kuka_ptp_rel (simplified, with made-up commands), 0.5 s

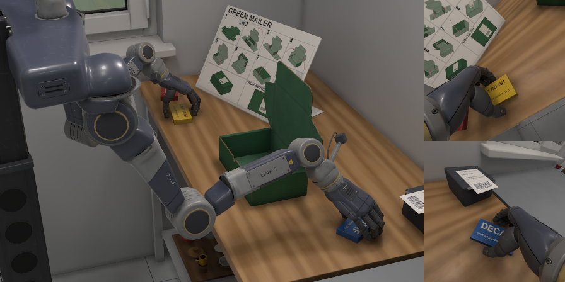R joints 12 34 -14 68 -20 -69 74, 647 -307 819, 32 14 -94, 43 -90 1, 72, tips 15 4 125, 21 91 125, 4 91 125, -12 92 121, -28 93 108. L joints 52 20 -15 91 32 -84 -43, 462 406 814, 0 0 -100, -98 19 0, 75, tips 15 -2 124, 21 -91 125, 4 -92 125, -12 -92 121, -28 -93 108. Torso joints 566. Base. Camera -191 -1319 1769, 35 79 -50, 91 -41 0

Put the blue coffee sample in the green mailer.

R: PTP_REL {A1 -0.02, A2 0.02, A3 -0.02, A4 0.03, A5 -0.02, A6 -0.06, A7 0.01}
R: GRIP(47.8)
R: SET_thumb({thumb_x 0.0, thumb_y 14.6, thumb_z 0.2})
R: SET_index({index_x -0.1, index_y -10.9, index_z 0.4})
R: SET_middle({middle_x 0.0, middle_y -15.6, middle_z 0.1})
R: SET_ring({ring_x 0.0, ring_y -13.8, ring_z 0.4})
R: SET_little({little_x 0.7, little_y -12.1, little_z 1.6})
L: PTP_REL {A1 0.01, A2 0.00, A3 0.02, A4 -0.05, A5 0.02, A6 0.02, A7 -0.05}
L: GRIP(47.2)
L: SET_thumb({thumb_x -0.1, thumb_y -15.5, thumb_z 0.1})
L: SET_index({index_x 0.0, index_y 11.8, index_z 0.1})
L: SET_middle({middle_x 0.3, middle_y 13.9, middle_z -0.4})
L: SET_ring({ring_x 0.0, ring_y 11.0, ring_z 0.1})
L: SET_little({little_x 0.9, little_y 10.4, little_z 1.1})
